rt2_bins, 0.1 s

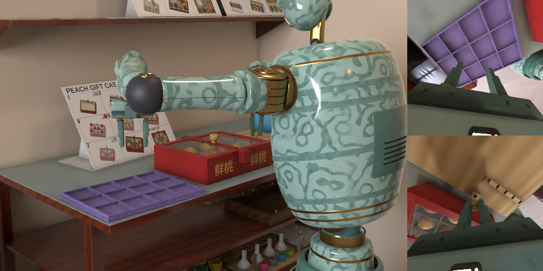R 475 -183 92, 1 0 -100, -71 -71 -1, 17. L 444 389 157, 0 -1 -100, -70 -72 1, 54. Base. Camera -762 1310 523, 69 -69 -22, -70 -71 0

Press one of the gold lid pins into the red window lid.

0 130 131 141 128 128 128 255 128 128 128 128 128 128 129 128 128 128
